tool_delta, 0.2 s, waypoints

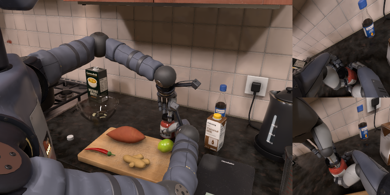R 90 507 860, -57 53 62, 74 0 68, 52, tips 15 14 124, 24 81 125, 6 81 126, -10 43 56, -22 42 51. L 95 448 865, 0 100 0, -18 0 -98, 41, tips 15 -17 124, 21 -71 125, 4 -75 125, -13 -69 121, -28 -69 109. Camera 541, 0 39 92, 100 0 0

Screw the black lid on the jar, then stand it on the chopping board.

R500500501500500500485t503532493i499485498m500486497r500500500l501499501 L500500501500500500485t499477495i500512497m501506498r500502500l500500500
